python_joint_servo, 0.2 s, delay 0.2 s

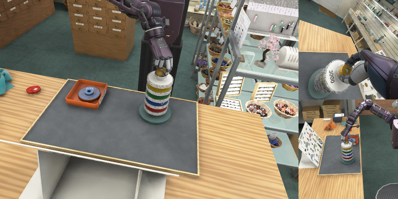R joints 123 23 -112 93 104 -48 27, 532 30 236, -1 0 -100, 75 67 -1, 28, tips 13 19 104, 20 60 105, 6 61 105, -8 34 51, -17 33 46. Torso joints 656. Base. Camera 1192 35 661, -75 -4 -66, -14 99 10
arm.servo_j([2.139, 0.409, -1.950, 1.624, 1.810, -0.840, 0.471])
arm.gripper.move(0.028)
arm.move_thumb(0.013, 0.019, 0.104)
arm.move_index(0.020, 0.060, 0.105)
arm.move_middle(0.006, 0.061, 0.105)
arm.move_ring(-0.008, 0.034, 0.051)
arm.move_little(-0.017, 0.033, 0.046)
torso.move(0.656)
base.move(0.000, 0.000, 0.000)

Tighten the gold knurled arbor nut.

arm.servo_j([2.346, 0.134, -2.171, 1.635, 1.677, -1.084, 1.569])
arm.gripper.move(0.013)
arm.move_thumb(0.014, 0.040, 0.098)
arm.move_index(0.018, 0.048, 0.102)
arm.move_middle(0.005, 0.049, 0.101)
arm.move_ring(-0.008, 0.034, 0.049)
arm.move_little(-0.017, 0.033, 0.044)
